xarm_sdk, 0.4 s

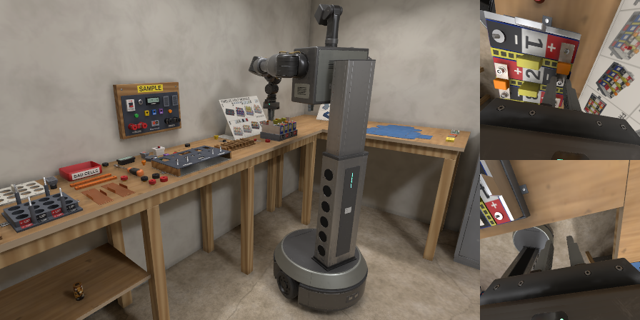R 501 -290 1033, 0 0 -100, 38 -92 0, 27. L 572 8 976, 0 0 -100, 93 36 0, 14. Base. Camera -1140 1154 1321, 84 -44 -30, -46 -89 0
right.set_servo_cartesian([501.1, -290.1, 1033.1, -179.9, 0.0, 22.4])
right.set_gripper_position(207)
left.set_servo_cartesian([571.7, 8.4, 976.3, -179.9, -0.1, 111.0])
left.set_gripper_position(109)
base.move(0.0, 0.0, 0.0)

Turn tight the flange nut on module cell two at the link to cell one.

right.set_servo_cartesian([500.7, -290.1, 1032.7, -179.9, 0.0, 22.4])
left.set_servo_cartesian([571.5, 9.0, 975.3, -179.9, -0.1, 142.8])
left.set_gripper_position(1)
